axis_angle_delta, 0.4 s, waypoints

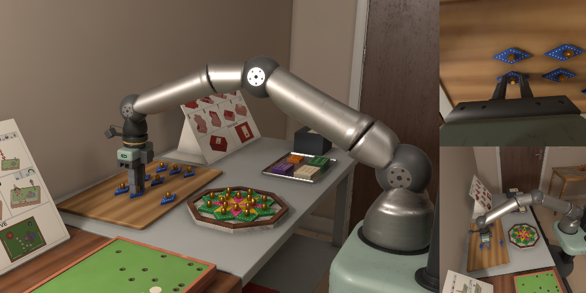R 720 64 28, 0 0 -100, 8 -100 0, 26. Camera -93 1085 526, 46 -84 -28, -88 -48 1

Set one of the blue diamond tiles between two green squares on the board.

position: 0.0 0.0 0.0; rotation: -0.10 -0.62 -0.78 0.5; gripper: 0.0
